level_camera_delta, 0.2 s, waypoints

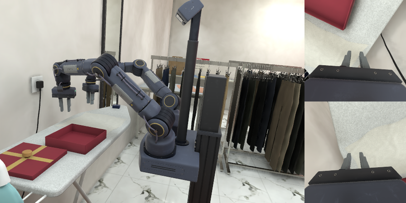R -378 375 1427, 0 100 0, 81 -1 -58, 26. L -439 356 1159, 2 99 14, -100 3 -9, 26. Base. Camera 1339, 2 23 97, 100 -9 0

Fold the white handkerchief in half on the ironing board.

R485518505500483501500 L480526518502518501500 B500500500
